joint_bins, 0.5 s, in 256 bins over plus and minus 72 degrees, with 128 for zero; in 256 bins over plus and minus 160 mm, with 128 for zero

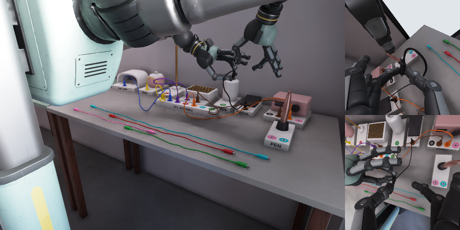R joints 136 76 -119 117 -72 19 -144, 507 -333 1052, 31 33 -89, 20 -94 -27, 40, tips 0 -30 145, 23 102 129, 0 28 146, -23 103 129. L joints 69 5 -66 83 -52 -2 107, 523 -277 1004, 0 -86 -51, -68 37 -63, 6, tips 0 13 144, 23 -77 145, 0 -11 146, -23 -78 145. Torso joints 690. Base. Camera -255 -529 1180, 77 50 -39, 54 -84 -1

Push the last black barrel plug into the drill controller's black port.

126 126 128 130 130 126 131 82 128 128 128 128 128 128 128 128 128 128 128 128 125 125 130 125 130 127 134 0 128 135 131 128 128 128 128 119 133 128 129 128 128 128 128 128
